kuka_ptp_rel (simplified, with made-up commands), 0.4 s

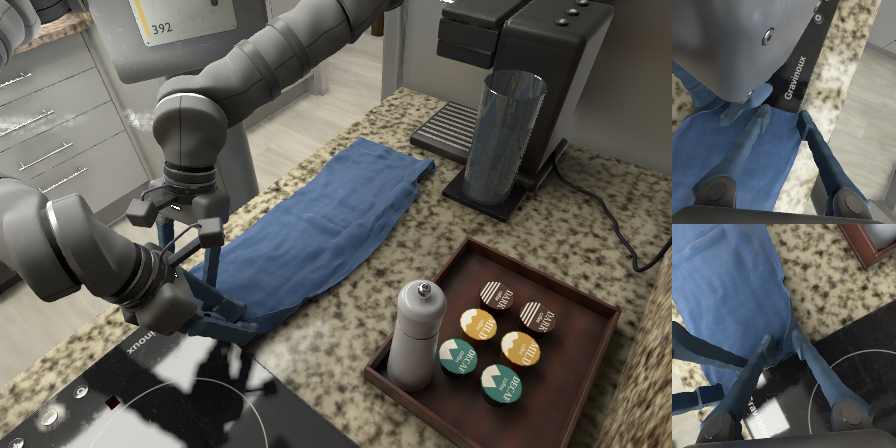R joints 80 28 -83 67 -100 86 -89, 647 -89 21, -2 47 -88, 99 13 5, 26. L joints 97 5 -108 86 100 -60 50, 567 -144 20, 27 -33 -90, -78 -63 0, 42. Camera 987 -74 521, -65 26 -72, 41 91 -4

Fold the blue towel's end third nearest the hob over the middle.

R: PTP_REL {A1 1.32, A2 -8.61, A3 -0.71, A4 -15.05, A5 1.23, A6 2.25, A7 -7.24}
